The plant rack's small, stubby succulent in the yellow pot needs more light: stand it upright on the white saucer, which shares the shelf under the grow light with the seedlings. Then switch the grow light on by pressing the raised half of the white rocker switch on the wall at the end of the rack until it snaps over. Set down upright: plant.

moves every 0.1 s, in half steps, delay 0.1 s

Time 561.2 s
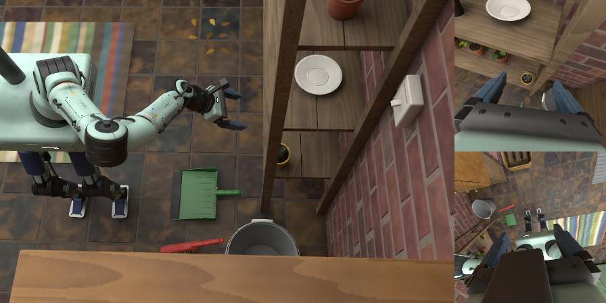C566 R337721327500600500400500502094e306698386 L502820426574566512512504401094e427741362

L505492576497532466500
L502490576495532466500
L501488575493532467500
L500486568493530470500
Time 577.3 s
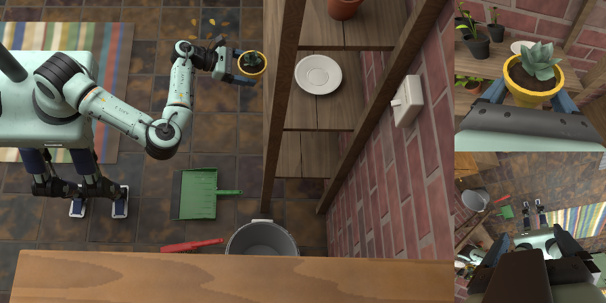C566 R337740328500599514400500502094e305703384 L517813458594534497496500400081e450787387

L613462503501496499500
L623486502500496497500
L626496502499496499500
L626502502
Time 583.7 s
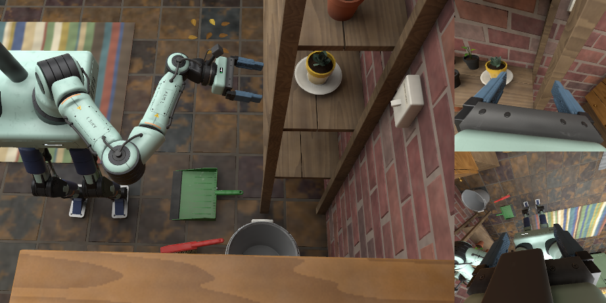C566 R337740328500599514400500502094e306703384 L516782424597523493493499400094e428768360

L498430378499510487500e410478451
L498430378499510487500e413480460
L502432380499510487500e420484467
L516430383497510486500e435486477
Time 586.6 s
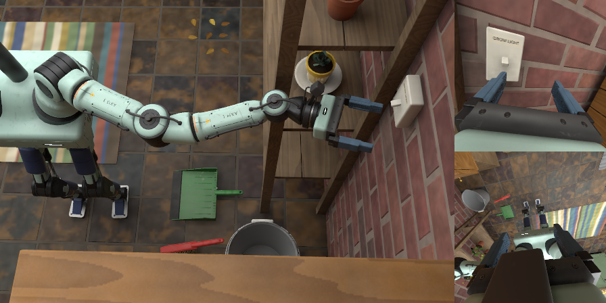C566 R337740328500599514400500502094e306703384 L579742371594488469468500405094e450762385

L523490500
L510486501
L501482499
L499480499
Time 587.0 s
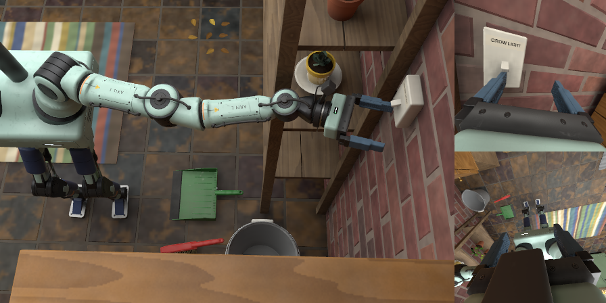C566 R337740328500599514400500502094e306703384 L584740370594488469468500405094e455760397

L497480500
L494484500
L490486501
L486486500
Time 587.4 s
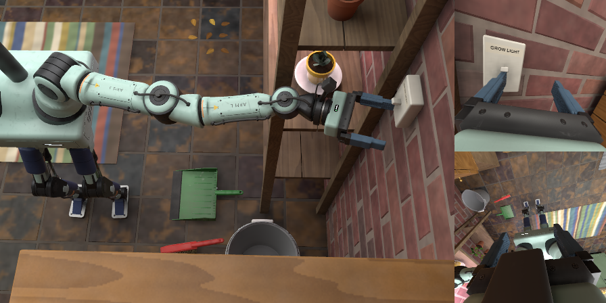C566 R337740328500599514400500502094e306703384 L583737370594488468468500405094e455758396

L486490500
hold
hold
hold
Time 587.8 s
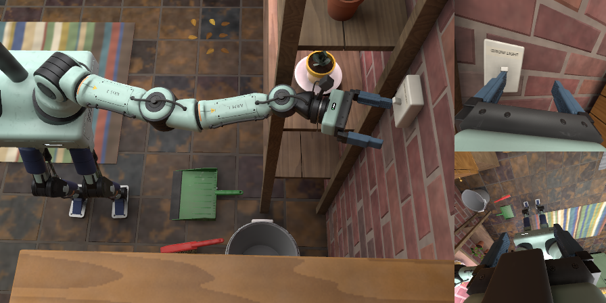C566 R337740328500599514400500502094e306703384 L582736370594489468468499405094e453758392

L480498500
L459498498
L428504493e440516391
L410510488
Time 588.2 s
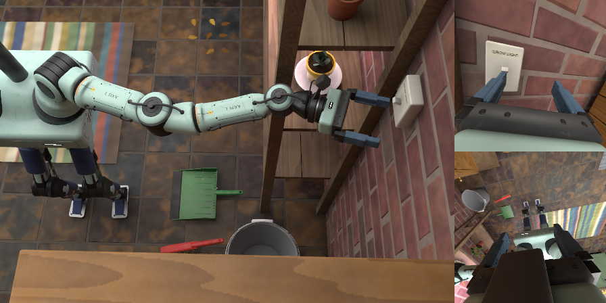C566 R337740328500599514400500502094e306703384 L579735371594488468468499405094e450758387

L391516487
L378520488
L371524487
L370524485
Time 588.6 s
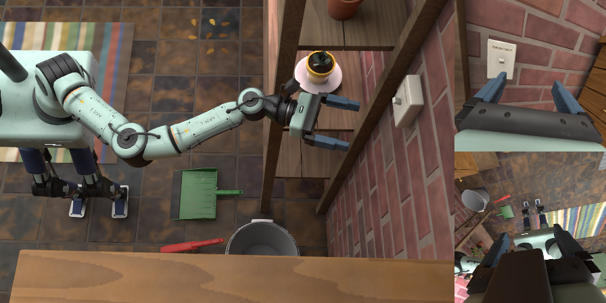C566 R337740328500599514400500502094e306703384 L558738369594488468468500405094e431761363

L380524487
L393522488
L415518491e432518460
L438514491
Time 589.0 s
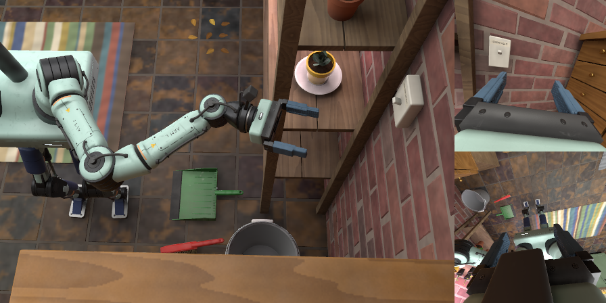C566 R337740328500599514400500502094e306703384 L540741367594488469468500405094e418763354

L466508494
L484506496
hold
L500502500
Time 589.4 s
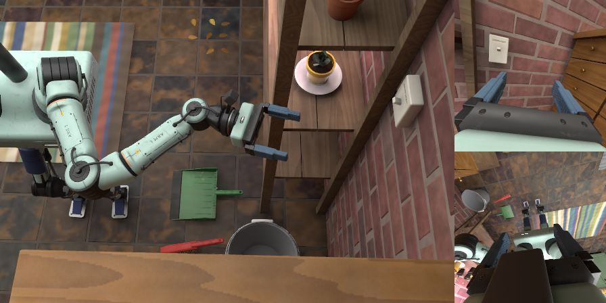C566 R337740328500599514400500502094e305703384 L531743366594488468468500405094e411765350

hold
hold
hold
hold
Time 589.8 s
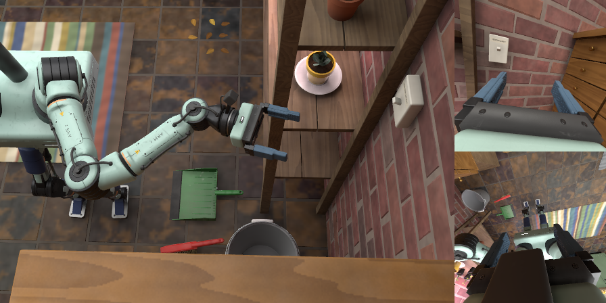C566 R337740328500599514400500502094e305703384 L531743366594488468468500405094e411765350

hold
hold
hold
hold
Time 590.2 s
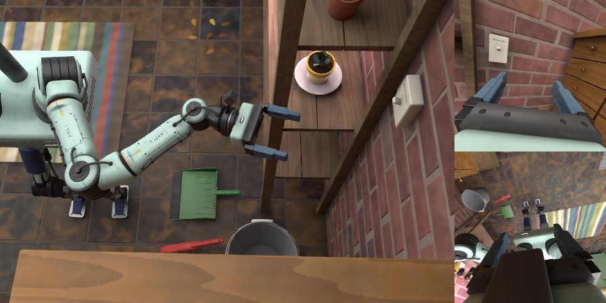C566 R337740328500599514400500502094e305703384 L531743366594488468468500405094e411765350

done
